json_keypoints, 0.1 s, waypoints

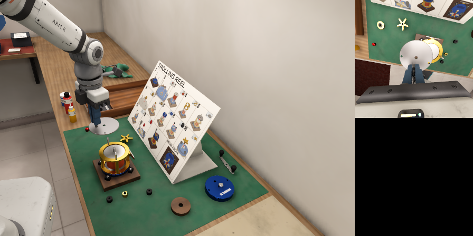R 297 320 992, 0 1 -100, 54 -84 -1, 7. Base. Camera 365 -365 1450, 23 80 -55, 97 -23 7
{"arm": {"points": [297.3, 319.1, 1111.9, 289.9, 331.4, 992.0, 304.3, 308.8, 991.8]}, "base": [0.0, 0.0, 0.000]}

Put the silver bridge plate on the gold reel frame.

{"arm": {"points": [321.9, 273.0, 1101.9, 315.9, 281.4, 981.9, 327.6, 264.6, 981.9]}, "base": [-0.8, 0.0, 0.000]}
